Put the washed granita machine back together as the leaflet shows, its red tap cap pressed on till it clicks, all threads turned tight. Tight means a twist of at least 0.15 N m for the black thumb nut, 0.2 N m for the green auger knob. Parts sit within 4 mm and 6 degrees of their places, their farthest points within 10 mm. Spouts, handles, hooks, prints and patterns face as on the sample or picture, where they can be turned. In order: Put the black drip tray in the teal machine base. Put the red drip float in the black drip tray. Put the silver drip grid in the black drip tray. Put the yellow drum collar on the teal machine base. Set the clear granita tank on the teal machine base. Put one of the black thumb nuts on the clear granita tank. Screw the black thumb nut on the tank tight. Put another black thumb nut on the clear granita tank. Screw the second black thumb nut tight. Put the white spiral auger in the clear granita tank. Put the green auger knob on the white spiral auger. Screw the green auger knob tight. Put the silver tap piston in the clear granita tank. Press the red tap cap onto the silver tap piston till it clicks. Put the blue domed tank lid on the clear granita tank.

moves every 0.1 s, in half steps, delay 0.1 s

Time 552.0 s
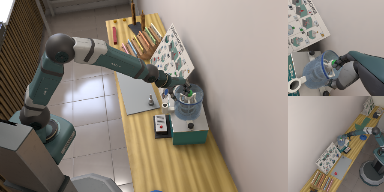C548 R526724448522597490588485546039t515520625i524573625m507575626e420627417

R506490499505504496500m499506501
Ri500502500
hold
Ri500503500m499506500
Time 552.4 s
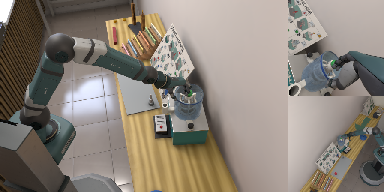C548 R526724448523597493589482542038t515520625i524572625m507574626e420627417

R504496500
Ri500501500m500496499
Rm500494500
R501500502m500494500
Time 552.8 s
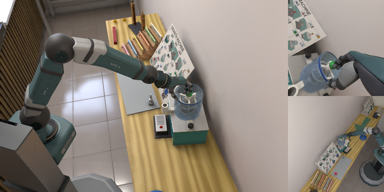C548 R527723448524597493589481542041t515520625i524573625m506579626e420627417

R500500511500498500500i500502501m500497500
R500500522500496500500
R507500527500496500500
R515502526t501501500i501503501
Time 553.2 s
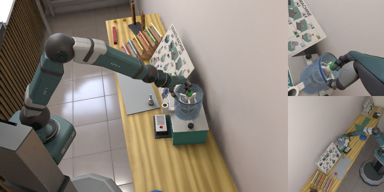C548 R527722450524597494588481543038t515520625i523572625m506573626e420627417

R524504516
R531506506t502506499i501502500
R531508496500502500500t503512499i500500499
R529510487501504497500t502517498
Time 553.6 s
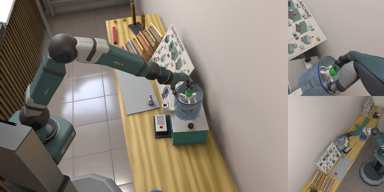C548 R530722453524597494588481544051t515508625i524574626m506573626e423629419

R524510479501504497500t499522498i499499500
R514512477501504497500t498513499
R493504475500504500500t499500500
R482506473t499496501i500497500
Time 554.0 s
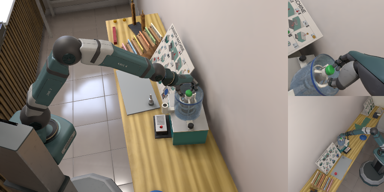C548 R534722449524597494589481541034t516525623i524575626m506573626e425630418

R476506480t499495501
R472506490i499490499
R468504503i499485498
R470506515499496503500i499483498
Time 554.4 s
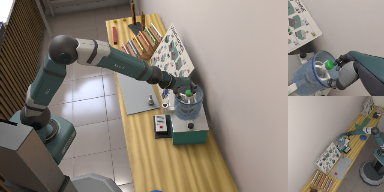C548 R531722446525597494590480540043t515521624i524584626m506573626e422628416

R482508523499494503500i500488498
R494508527499494503500i500493499
R505500528t501500500i500503501
R513502525500496500500i500506501
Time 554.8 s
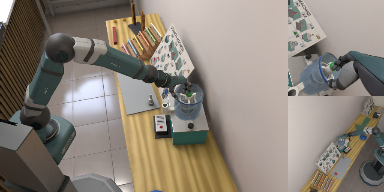C548 R527723450524597494588480542035t513520624i523566624m506573625e420627417

R523504518t503502500
R530506509500500500500t504506499i500503500m501504501
R533506497500502500500t505512499i501505501m501503500
R533506486500504500500t506517499i501508502
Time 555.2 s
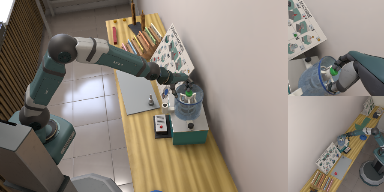C548 R530722453524597494588481544048t512507624i523566623m506573625e423629419

R530506474502506499500t506522499i500512503m500501500
R519512472501506497500t501526498i500503500m499499500
R500512474501504497500t499511499i499500500
R483504475t497498500i499497499
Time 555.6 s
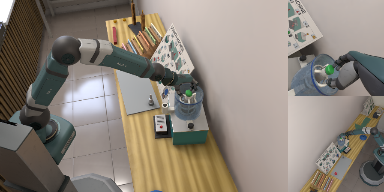C548 R534722449524597494589481541037t518524624i524576626m507574625e425630418

R476504480t497493501i499494500
R472506490i499490499
R469506504499498503500i500488499
R475508513499496503500i500489499
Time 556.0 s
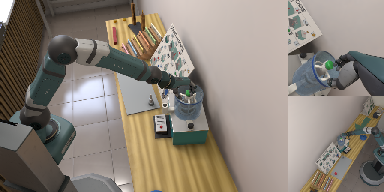C548 R531722446525597494589479540040t515522624i524579626m506573625e422628416

R486508508
R493508503i500493499
Ri500498500
Ri500503500
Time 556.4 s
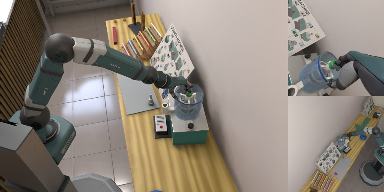C548 R527723448525597494589480541036t515521624i523569625m506573625e420627417

Ri500505501
hold
hold
R491500495
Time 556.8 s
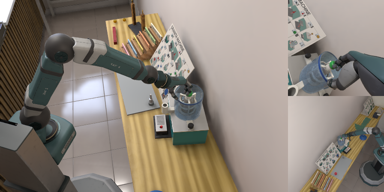C548 R527723448524597494589480541037t515520624i523572625m506573625e420627417

R484498494498500501500t500505500i501495500m500495500
R487490495494496502500
R494480501486488504500i500494500
R501472508469470509500t500504500m500496500
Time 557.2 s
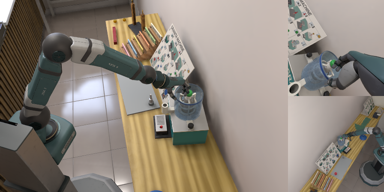C548 R525721447523597491588482544030t515524624i524568625m506569625e418625416

R502472514452452514500t500501500m500499500
R501478517444438517500t501506499i500496499m500497499
R497484514443432520500t500501500i500498500m500499500
R494492511444426522500t500506499i500496499m500497499
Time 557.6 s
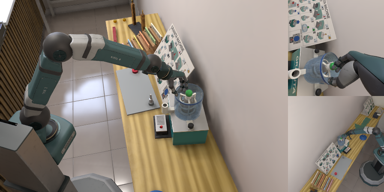C548 R525716448522592467567510573023t515528624i524565625m506567625e421627419

R494498511448422522500t500501500i499500500m501500500
R492504508451418523500t500499500i500502500
R491506504456416525500t500497501m500501501
R489510500460414528500
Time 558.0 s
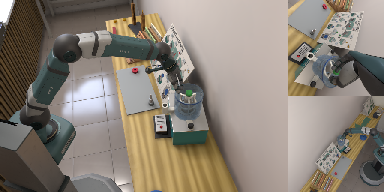C548 R524716450532580450515548587021t515529624i523564625m507566625e427633423

R490516498465412530500
R493524494470412532500
R494530492478416531500t500506500i500496500m500495500
R495530493488440523500
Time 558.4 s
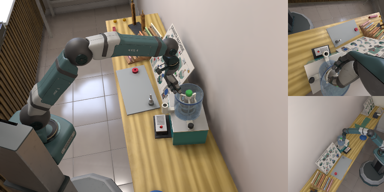C548 R522718449545577455461562568024t515527624i524566625m506566625e432639426

R498526494495468513500i500495500m500495500
R499518498498490505500t500505500i500495500m500495500
R502514499499508503500t500504500i500495500m500498501
R510510502500540500500t500504500i500495500m501499502
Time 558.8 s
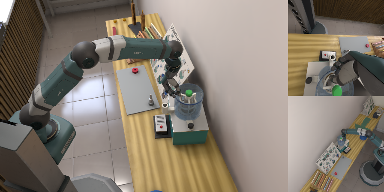C548 R521723449548580463437560549008t515534625i524560625m506555623e436643427

R517508508500572500500t500505500i500495500m501499502
R524508510500598500500t500505500i500495500m500498502
R532510508500612500500t500505500i500495500m500497501
R532506504499618498500t500502500i499498500m500501501
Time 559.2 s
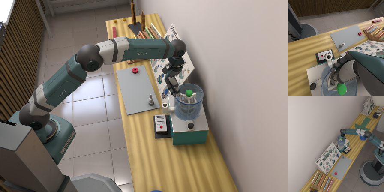C548 R522723450527580447462560570000t515539625i524555626m507551624e440649429

R535506500500618496500t500507498i498496499m500497499
R537506500501618493500t501512495i497493497m499494497
R536508493503620492500t501515494i497493497m499492496
R522500486503618492500t500506498i499497499m499497499
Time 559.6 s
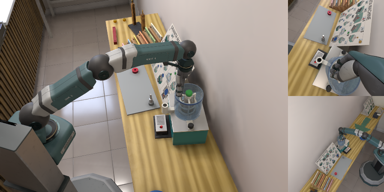C548 R526724450480580443526561575000t515543624i524552625m507551625e448661429

R517494480503618492500t500502500i500499500m499499500
R524504470504620498500
R522514469502620506500t500504499m500501500
R507510475501618506500t500504498i500498499
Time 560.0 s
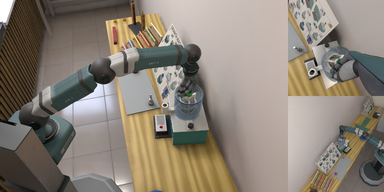C548 R528723448447582477575557532000t515541625i524551625m506547624e449661424

R496500480500616504500
R492498477501616502500
R491500478500616500500
R484498483500616500500
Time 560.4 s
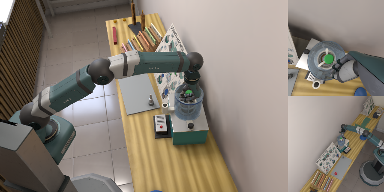C548 R528724444448580531569560459000t515542624i524551625m506550625e446653419

R479500485501616502500
R474504485501616502500
R475506493500614500500
R477502501500608500500
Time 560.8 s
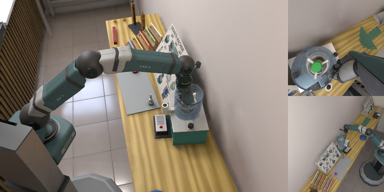C548 R526724443482580557525560424000t516542624i524551625m506549624e440644417

R480500504500596500500m500501501
R488500503500560500500
R496502500499524503500
Ri499499500
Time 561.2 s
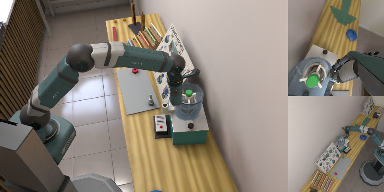C548 R524724443520580557475561425000t516542624i524550625m506549624e434638418

hold
R496500500
R496498500t500499500i500504501m500505501
R496496500t500490500i501512501m500514501
Rt500484500i501515500m500514501
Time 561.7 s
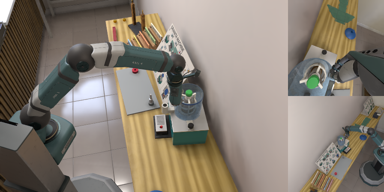C548 R524724443521580557472560425000t516541624i524551625m506549624e435638418

Ri500516500m500516501
R493500494i500517501m500517502
Ri500518502m501517503
Ri499519502m501516503
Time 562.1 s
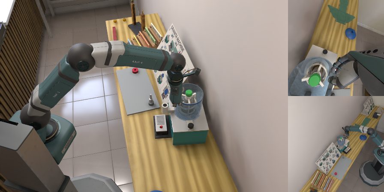C548 R525723444521580557473561425017t516527624i524557623m506560622e434638418

Ri499520502m501516504
R490504487i499521503m501516505
Ri498521503m502515506
Ri498523503m502516506
Ri498524503m502516507
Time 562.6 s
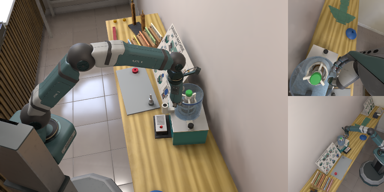C548 R525722445521579557474561425023t516525624i524561623m506565622e434638418

Rt499502501i499514504m501508506
R488508483500498504500i500507502m501503504
R490508482500490504500i500505502m501501503
R496502486500462504500
R505498487499432503500i500511503
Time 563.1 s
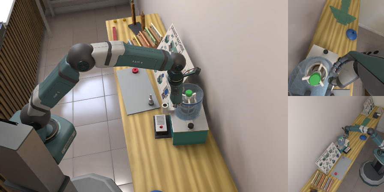C548 R525723444517580558479560423017t515527625i523557623m506561622e435639418

R515498489501406502500i500513503m501507504
R522500495500392500500i501513503
R525500502500384500500i501514503m500501501
R524504511500382500500i501512502m500499499
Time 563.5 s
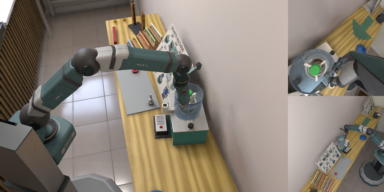C548 R526722443477580556531560426023t515527625i523563625m506567626e442646417

R525504518500382500500i501510501
R525502524501382497500
R525500533502382495500i500497499m502501500
R520498542501380493500i500493499m503503501
